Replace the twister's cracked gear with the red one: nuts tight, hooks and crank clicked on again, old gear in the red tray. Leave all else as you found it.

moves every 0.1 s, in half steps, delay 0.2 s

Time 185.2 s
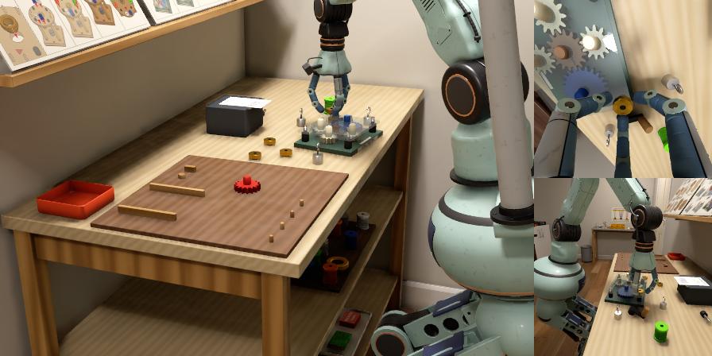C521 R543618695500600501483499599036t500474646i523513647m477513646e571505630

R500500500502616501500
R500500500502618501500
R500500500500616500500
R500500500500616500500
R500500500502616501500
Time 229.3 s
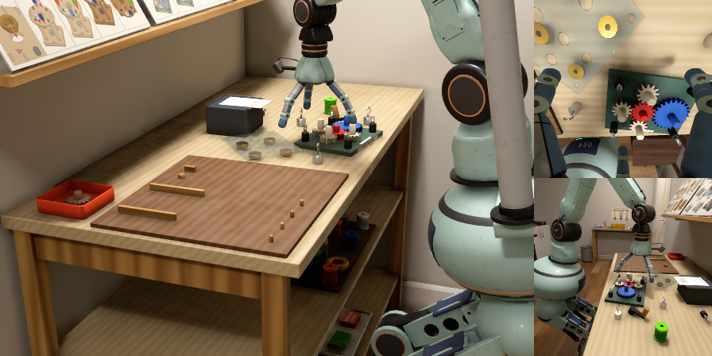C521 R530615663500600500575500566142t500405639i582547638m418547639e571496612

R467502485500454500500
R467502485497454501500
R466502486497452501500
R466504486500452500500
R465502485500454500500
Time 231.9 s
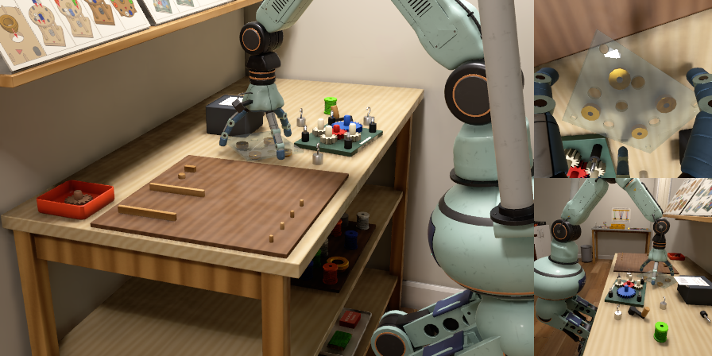C521 R501629651500600500459500591142t500404638i583547638m417548638e554507614

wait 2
Rt500508505i497498503m505497504
hold
Ri496498503
Rt500504502i495498503m505497503
Rt500503502i495498503m505498503
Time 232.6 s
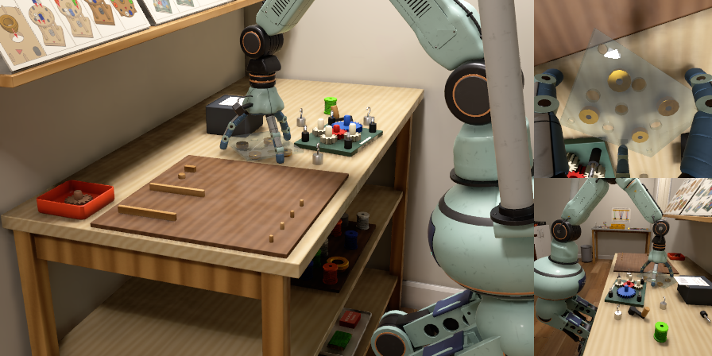C521 R501630651500600500459500591142t500409642i581546640m420546641e553508615

Ri496498503m501500500
Rt500502502i501501500m499501500
Rt500503501i501501499
Rt500504502
hold
Rt500502501
hold
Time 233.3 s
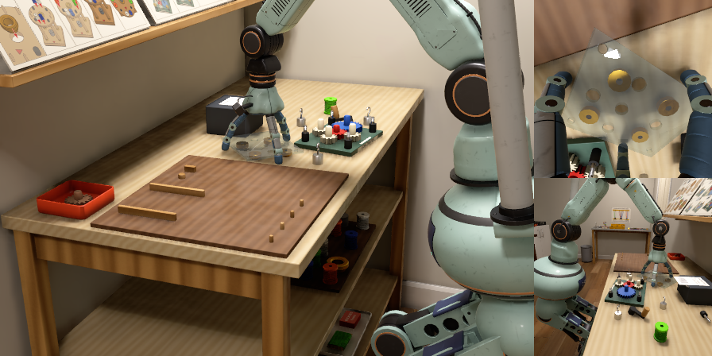C521 R501630651500600500459500591142t500417646i578545642m421545642e553508615

Rt500501500
hold
Rt500497498m504498502
Rt500501500i494496503m510494505
Rt500508502i486491506m518489507
Rt500517505i477487509m526485509
Rt500515504i475487508m527486508
hold
Rm527488507
Ri476489508
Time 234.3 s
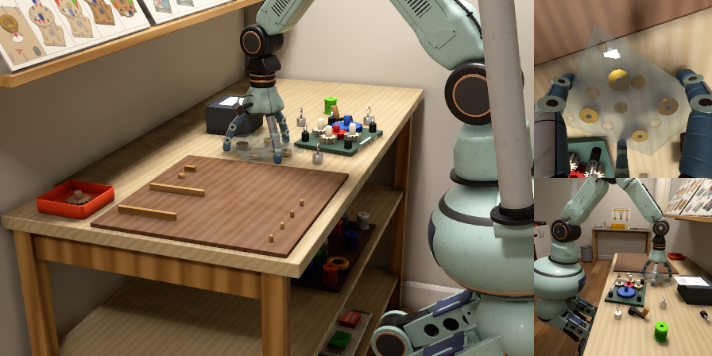C521 R501629651500600500459500591142t500423648i576541643m426540645e553508615

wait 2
R500492500
R502476501500504500500
R511450506500516500500
R522428510500530500500i475490507m527489507
R544428519500542500500
R564440528500548500500
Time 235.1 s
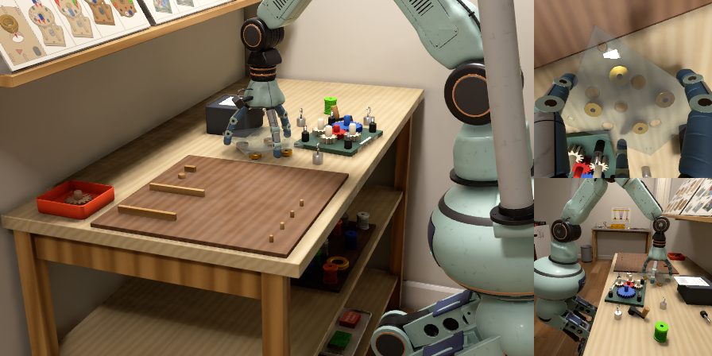C521 R502624651500600500464500593142t500422648i576541643m426540645e556505613

R577460535500548500500
R585478537501548498500
R587492538501548498500
R588502539499548497500
R587514538498546499500
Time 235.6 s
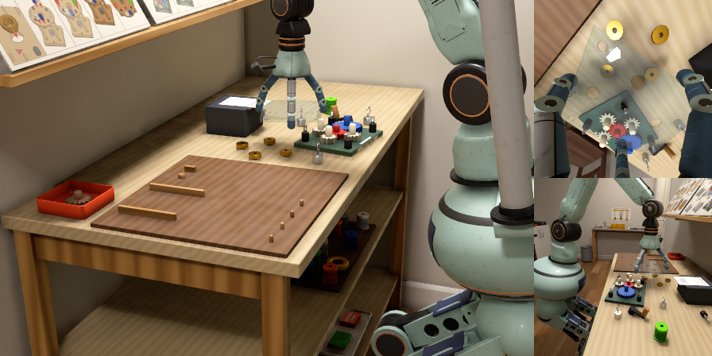C521 R520610659499600500506500600142t500423648i576541643m426540645e569496610

R581522535501544498500
R563524527501532498500i474491507m527489507
R541524517501518498500
R520516509501508498500
hold
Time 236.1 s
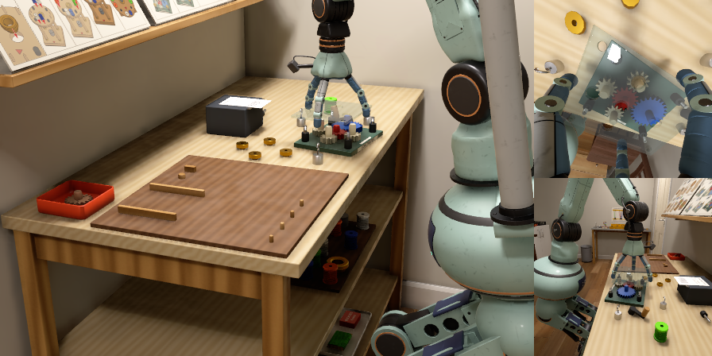C521 R542614668499600499546501589142t500423648i576541643m426540645e575495612

hold
hold
R503508499
R504518500
R502520501
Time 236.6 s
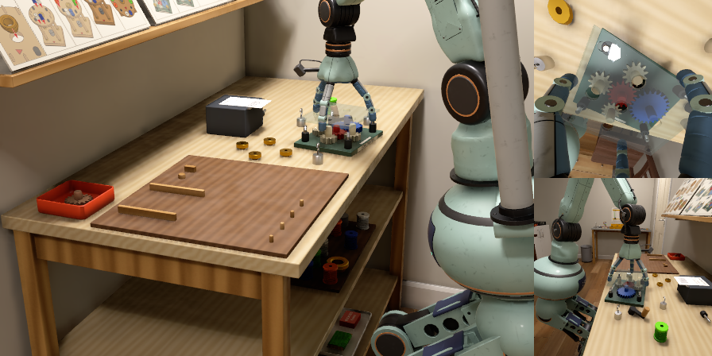C521 R544616669500600500549500587142t500423648i576542643m426540645e575495614

R500516500i474491508m528490507
R500514500
R500514500502500501500
R500514500
R500512500
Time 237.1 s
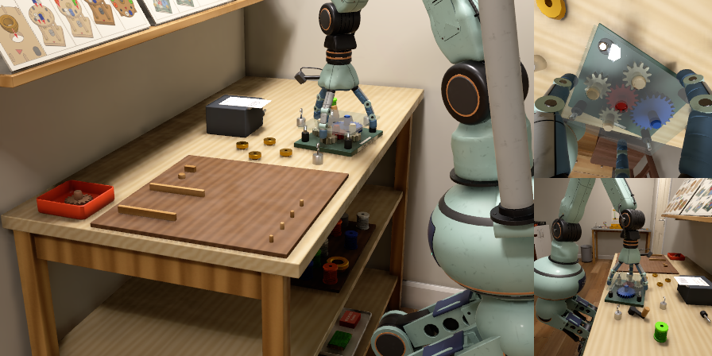C521 R545621669500600500549500587142t500423648i576542643m427541645e573497616

R500508500
R500502500
hold
Ri473492508
Rt500509502i480492507m521492506
R500502500500498500500t500503501i493498503m507497503
Rt500499500i501500499m499501500
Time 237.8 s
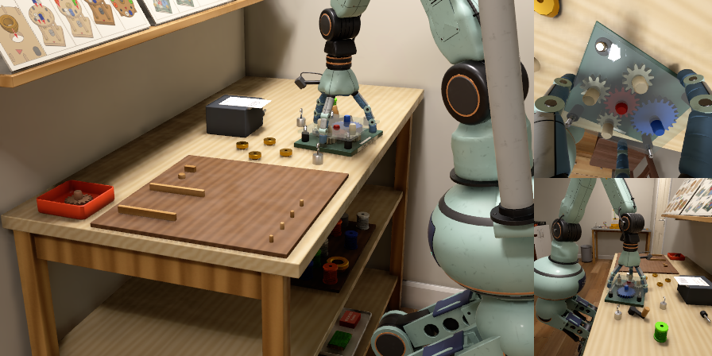C521 R545624669500600500549500587142t500423648i577542643m427541645e572497617

Rt500497499i503501498m498501499
R500498500t500495498i504502497m497502498
R500488500t500483490i512509491m490507492
R500474500i510508492m490507492
R500462500t500489494i504504496m495504495
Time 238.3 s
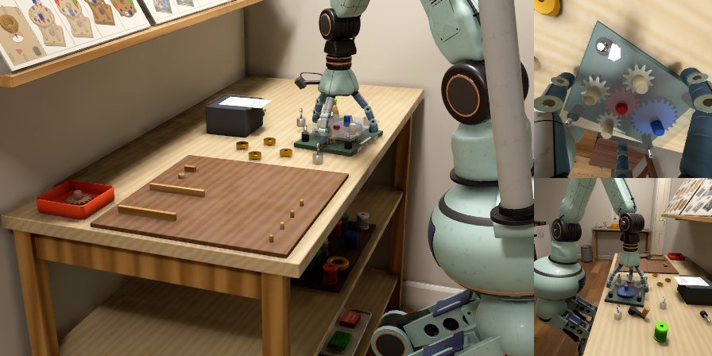C521 R545624669500600500548500588142t500418646i581544640m423543643e572497617

R500460500i496499502m500501499
R500474500
Ri496498503
hold
hold
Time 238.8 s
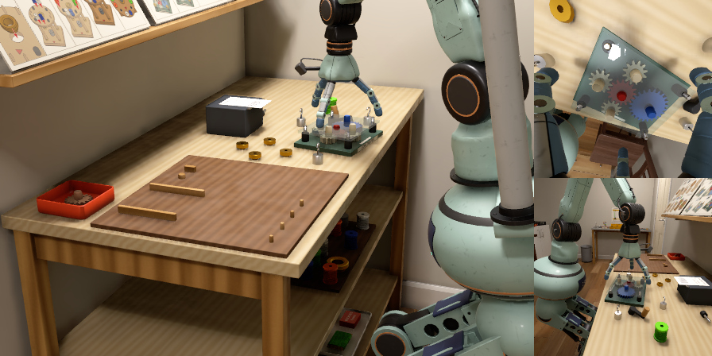C521 R545615669500600500548500588142t500404638i584549637m416548637e575494613

R498494499500498500500t500514508i491495507m509494507
R496488500500494500500i490494507
R488486501500488500500t500512506i490494507m509494507
R481486501500480500500t500507503i490494505m509495505
R471486498500470500500t500505501i491495502m509495503
R462490498500460500500t500504500i490494501m509495501
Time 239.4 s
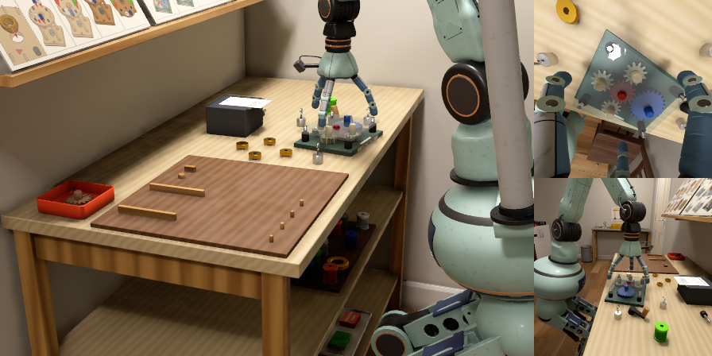C521 R544613669500600500544500590142t500417646i574543644m425543644e576494612

R455496499500454500500t500504500i489494500m512494501
R454500498500454500500t500505500i490494500m511494500
R452502497500452500500t500510500i490494500m510494500
R452504497500450500500t500509500i490494500m510494500
R454506498500452500500t500509500i490494500m510494500
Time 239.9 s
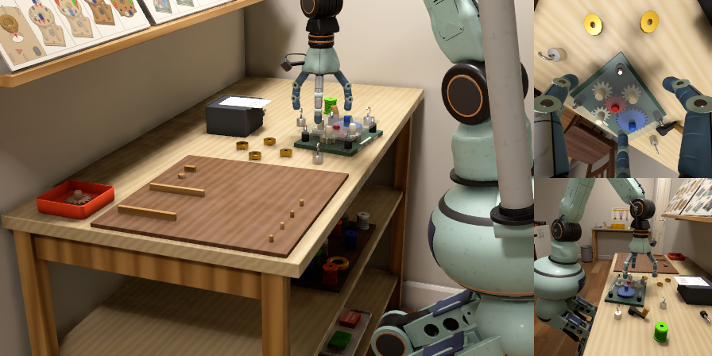C521 R533611669500600500508500600125t500425647i558534647m441535647e573496613

R452508497499452502500t500508500i490494500m510494500
R451508498499450502500t500508500i489494500m510494500
R453510499500450500500t500509500i489494500m510494500
R455512499500452500500t500509500i490494500m510494500
R456514497500452500500t500509500i490494500m510494500
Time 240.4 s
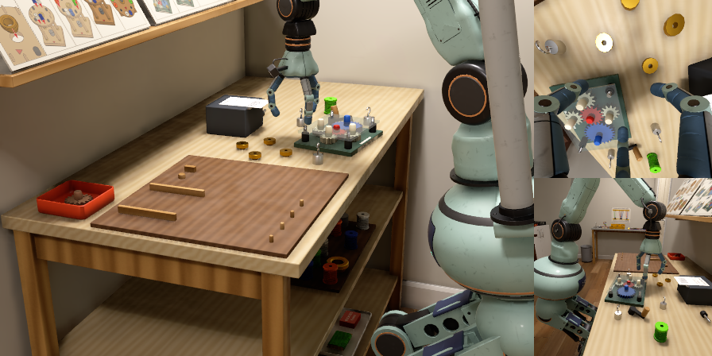C521 R520613668500600500461500592092t500439647i543525647m455526647e566500615

R456516497499456502500t500509500i490494500m511494500
R461516497499458502500t500511500i490494500m511494500
R469516499500468500500t500512500i495498500m505498500
R476514498500478500500t500512500i496498500m505497500
R485512499500488500500t500513500
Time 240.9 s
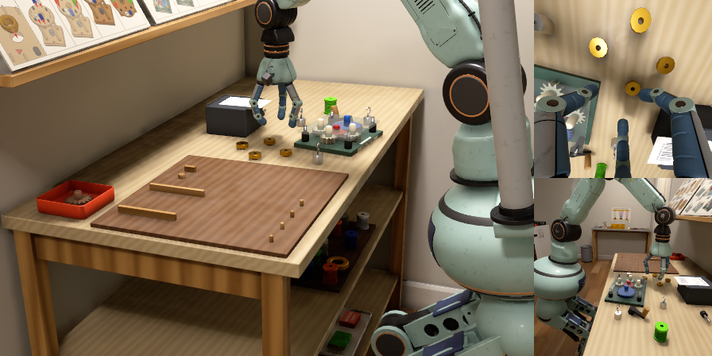C521 R508617668500600500425500566059t500454647i528516647m471517647e559505619

R491510500t500502499i496497499m504497499
R496506500501498503500t500507497i489494496m511493496
Rt500504499i497498499m503498499
R500500500500500500500t500511498i492495497m509495497
Rt500501501i506503502m495503502
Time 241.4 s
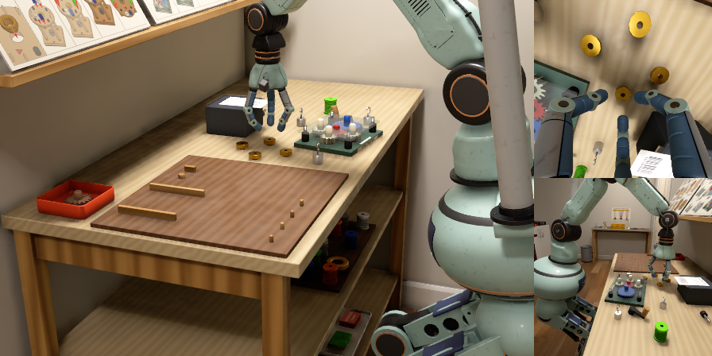C521 R504620668500600500418500557039t500468646i521512646m478512646e556507620

hold
R502504501m493504502
R502520501t500499501
R500538500
R500542500
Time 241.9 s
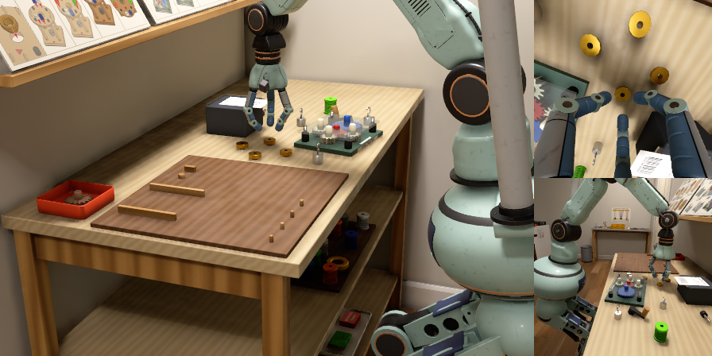C521 R504620668500600500418500557038t500472646i523513646m477513646e556508620

R501534498
R500518500
hold
hold
hold
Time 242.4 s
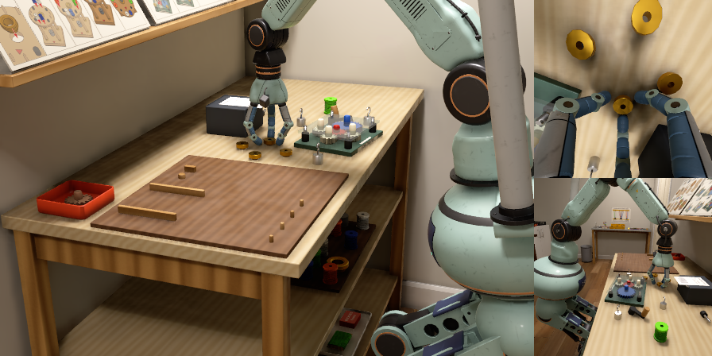C521 R504629668500600500418500557040t500472647i524514646m476514646e553511622

Rt500505500i496498500m504498500
hold
Rt500505500i496498500m504498500
Rt500505500i496498500m504498500
Rt500505500i496498500m504498500
Rt500505500i496498500m504498500
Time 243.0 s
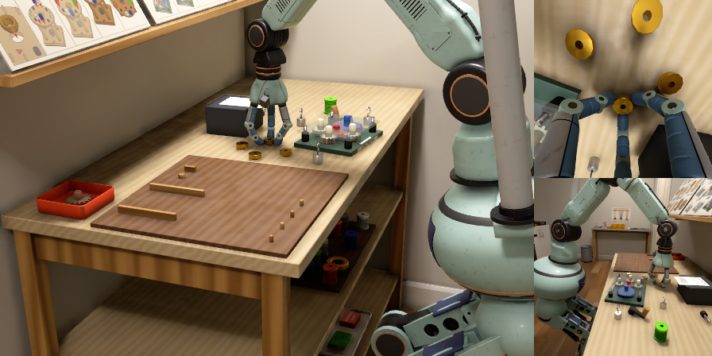C521 R504629668500600500418500557030t500477647i520512646m479512646e553511623

Rt500502499i498498499m502499499
Rt500506497i493495496m507496496
Rt500510495i487492493m512493493
Rt500511495i486492493m513492493
R503490499
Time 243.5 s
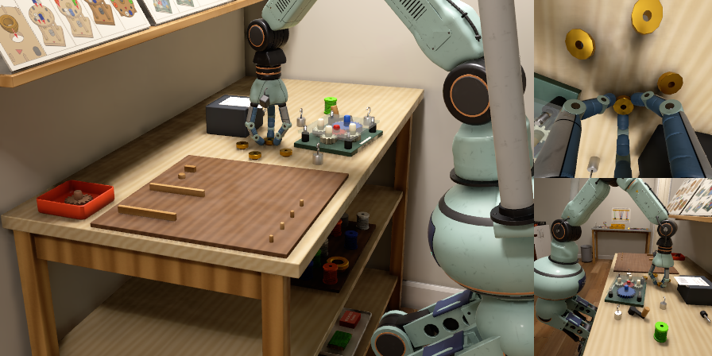C521 R504629668500600500418500557026t500480647i518511646m482511646e553511622

R503470499500496500500i488492494
R516450504500476500500
R542438511500446500500m513494494
R565444515498424499500
R581460519498414499500
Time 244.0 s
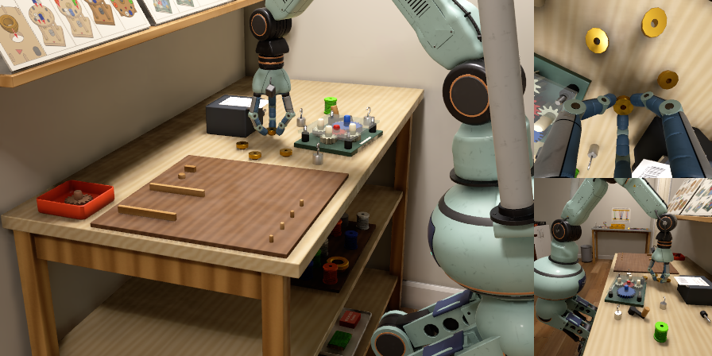C521 R507621668500600500411500545024t500480646i517510646m482510646e556508621

R591472522500412500500
R592482520501414498500
R593488521501412498500
R592494523499412497500
R592498523499412497500
